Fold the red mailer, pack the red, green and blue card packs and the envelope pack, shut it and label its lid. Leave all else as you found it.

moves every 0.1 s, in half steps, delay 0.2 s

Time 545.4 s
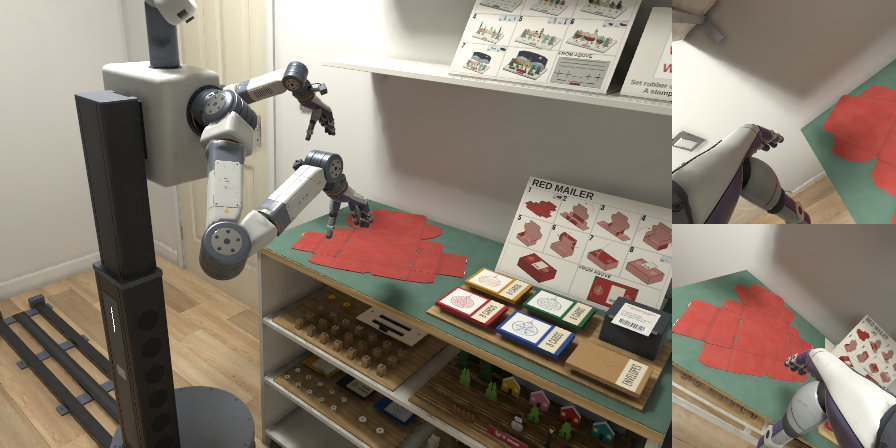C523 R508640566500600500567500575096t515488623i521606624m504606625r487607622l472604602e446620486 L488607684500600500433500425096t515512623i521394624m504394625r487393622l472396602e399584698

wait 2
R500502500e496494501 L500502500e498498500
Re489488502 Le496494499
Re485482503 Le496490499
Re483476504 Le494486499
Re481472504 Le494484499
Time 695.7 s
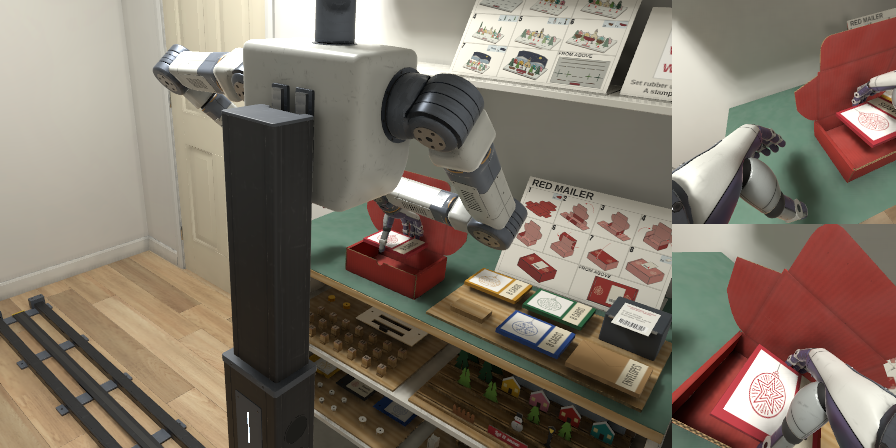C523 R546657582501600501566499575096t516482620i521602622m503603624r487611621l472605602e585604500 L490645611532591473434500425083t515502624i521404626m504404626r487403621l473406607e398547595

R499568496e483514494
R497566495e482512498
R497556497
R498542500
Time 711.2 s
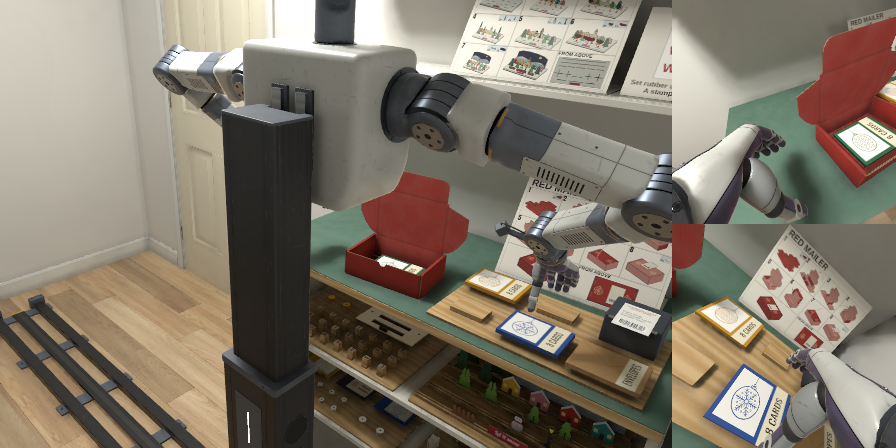C523 R620651505501600501566499575096t515482620i521611621m504612622r487613619l472610598e613559416 L490645611532591472434500425083t515502624i521404626m504404626r487403621l473406607e398547595

R500572502t500493495
R497594503t498494496i500506496m500506496e505552534
R497590503t500497498l500502499e501552533
R500576502500500500500
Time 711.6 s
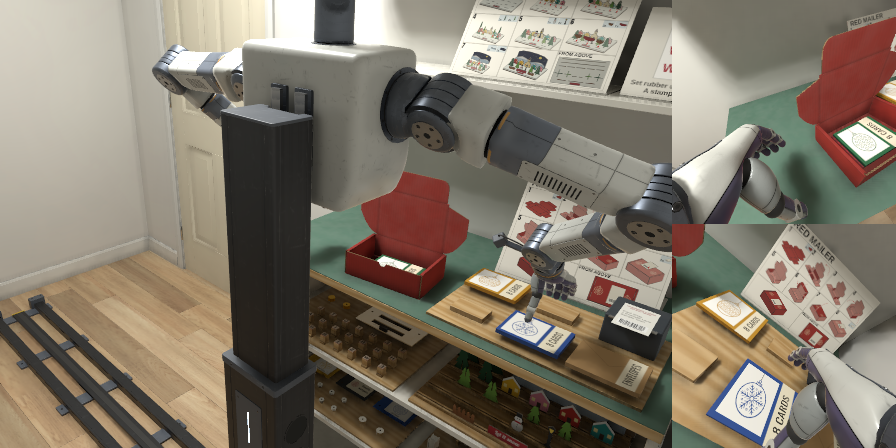C523 R620660505501600501566499575096t515477617i521617617m504618618r487619615l472614595e613563418 L490645611532591473434500425083t515502624i521404626m504404626r487403621l473406607e398547595

R498562500l500501499
R498536500
hold
hold
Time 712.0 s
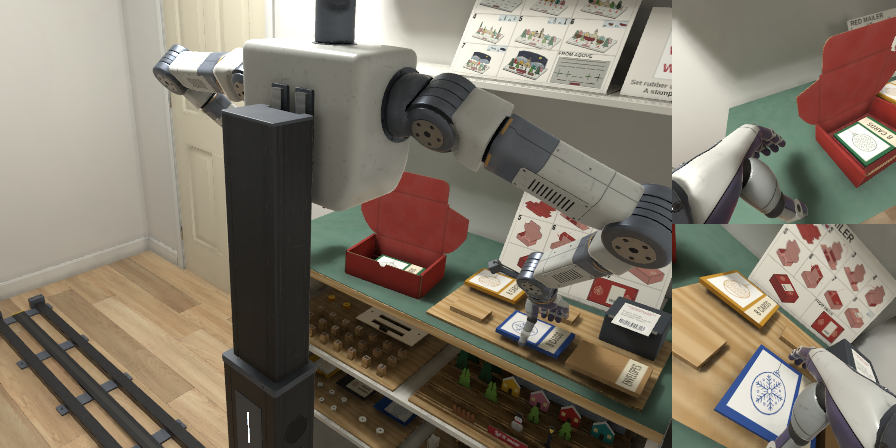C523 R619675506500600501566499575096t515475616i521618616m504619617r487620614l472615595e613573423 L490645611532591473434500425083t515502624i521404626m504404626r487403621l473406607e398547595

hold
hold
hold
R502498498
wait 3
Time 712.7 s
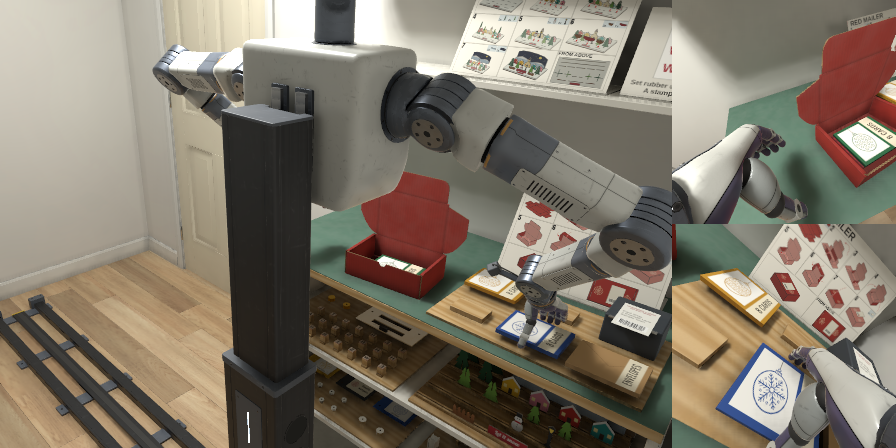C523 R619676505501600501566499575096t515475616i521618616m504619617r487620614l472613596e613574424 L490645611532591472434500425083t515502624i521404626m504404626r487403621l473406607e398547595

Rt503500502i501495504m500493504r500496504l499492506
Rt505510506i501488505m500489504
Rt504513507i501488505m500489503r500495504l500493505
Rt500514505i500487504m500489503r500494503
Rt498511502i499487503m500490502
Rt496509502i499487503m500490503
